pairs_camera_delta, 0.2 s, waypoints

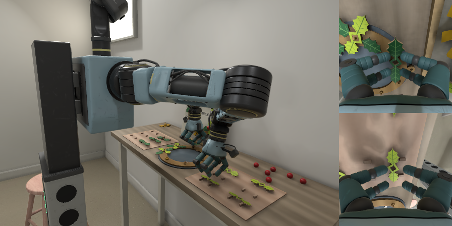R 138 225 744, -21 97 8, -77 -12 -62, 25, tips 19 -21 109, 19 21 109, -19 21 109, -19 -21 109. L 118 159 1034, -1 98 22, 89 -9 46, 16, tips 19 16 109, 19 -16 109, -19 -16 109, -19 16 108. Base. Camera 397, 1 -98 -22

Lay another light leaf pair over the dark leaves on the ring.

R: position x=+1 y=+3 z=+0 rotation rx=-0.1 ry=-0.2 rz=-0.2 grip=-1 thumb thumb_x=+0 thumb_y=+0 thumb_z=+0 index index_x=+0 index_y=+0 index_z=+0 middle middle_x=+0 middle_y=+0 middle_z=+0 ring ring_x=+0 ring_y=+1 ring_z=-1 | L: position x=+0 y=+1 z=+0 grip=-15 thumb thumb_x=+0 thumb_y=-2 thumb_z=-1 index index_x=+0 index_y=+4 index_z=-2 middle middle_x=+0 middle_y=+3 middle_z=-2 ring ring_x=+0 ring_y=-3 ring_z=-2 | base forward=+0 left=+0 turn_left=+0.0
